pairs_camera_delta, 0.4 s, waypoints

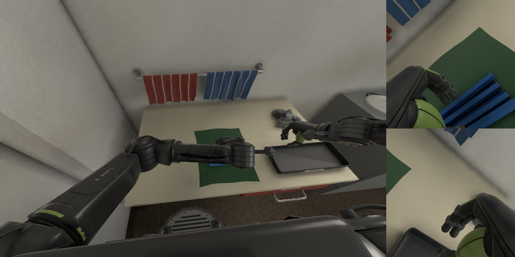R 415 54 565, 0 63 77, -10 -77 63, 21, tips 15 29 124, 24 65 126, 6 65 126, -10 40 66, -21 39 60. L 146 115 579, 0 63 78, 6 77 -63, 38, tips 14 -20 125, 24 -73 126, 6 -73 125, -10 -41 66, -21 -39 60. Base. Head -6 50. Camera 1356, 0 -64 -77

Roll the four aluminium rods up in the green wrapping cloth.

R: position x=+0 y=+0 z=+0 grip=+1 thumb thumb_x=+0 thumb_y=+0 thumb_z=+0 index index_x=+0 index_y=+0 index_z=+0 middle middle_x=+0 middle_y=+0 middle_z=-1 ring ring_x=+0 ring_y=+0 ring_z=+0 little little_x=+0 little_y=+0 little_z=+0 | L: position x=-24 y=-14 z=-11 rotation rx=+0.0 ry=+7.1 rz=+8.6 grip=-1 thumb thumb_x=+0 thumb_y=-1 thumb_z=-1 index index_x=+0 index_y=+0 index_z=-1 middle middle_x=+0 middle_y=+0 middle_z=+0 ring ring_x=+0 ring_y=+0 ring_z=+0 little little_x=-1 little_y=+0 little_z=+0 | base forward=+0 left=+0 turn_left=+0.0 | head pan=+0.1 tilt=+0.0
